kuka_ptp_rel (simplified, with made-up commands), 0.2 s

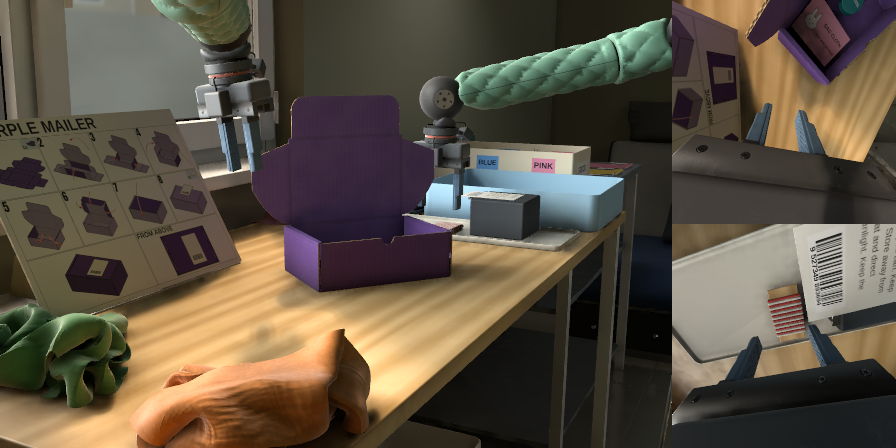R joints 62 19 -87 76 65 -77 120, 821 18 68, 0 0 -100, -87 -48 0, 66. L joints 21 69 -33 106 76 -82 -40, 644 522 196, -1 -15 -99, -91 -40 7, 34. Torso joints 857. Base. Camera -462 1002 338, 85 -49 -19, -50 -87 0

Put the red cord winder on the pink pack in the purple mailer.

R: PTP_REL {A1 -1.77, A2 -0.55, A3 -0.22, A4 -1.71, A5 -1.29, A6 1.62, A7 -0.60}
R: GRIP(62.7)
